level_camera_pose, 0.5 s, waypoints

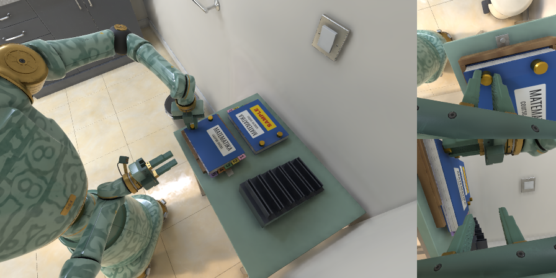R -175 621 315, 85 -2 53, -7 -100 7, 40. L -122 681 489, 0 100 0, 100 0 2, 18. Base. Camera 750, -7 85 53, 100 8 0
R456655329585498553493400507040 L470670372500600500600500502018 B500500500

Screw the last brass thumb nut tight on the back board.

L469670372500600500544500410000
